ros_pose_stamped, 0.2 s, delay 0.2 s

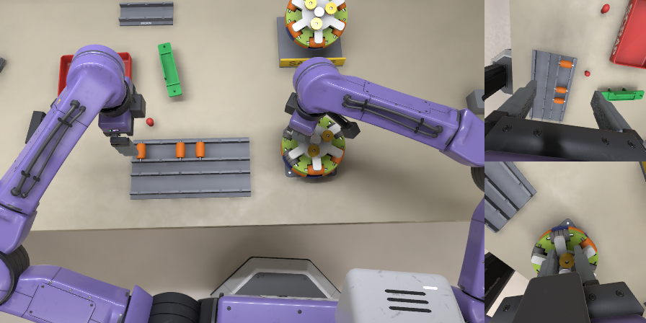R 479 15 95, 0 0 -100, 91 -41 0, 32. L 438 365 175, 0 0 -100, 100 7 0, 94. Base. Camera 142 132 963, 29 1 -96, 5 -100 0
right_pose: {position: {x: 0.4794, y: 0.0154, z: 0.0953}, orientation: {x: 0.839, y: 0.544, z: 0.000, w: 0.002}}
right_gripper: {position: 0.0320}
left_pose: {position: {x: 0.4381, y: 0.3648, z: 0.1748}, orientation: {x: 0.681, y: 0.732, z: 0.000, w: 0.001}}
left_gripper: {position: 0.0940}
base: {forward: 0.0000, left: 0.0000, turn_left: 0.000}

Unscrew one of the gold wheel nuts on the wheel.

right_pose: {position: {x: 0.4860, y: 0.0083, z: 0.0965}, orientation: {x: 0.997, y: 0.077, z: -0.001, w: 0.002}}
left_pose: {position: {x: 0.4380, y: 0.3647, z: 0.1749}, orientation: {x: 0.681, y: 0.732, z: 0.000, w: 0.001}}
base: {forward: 0.0001, left: 0.0000, turn_left: 0.000}
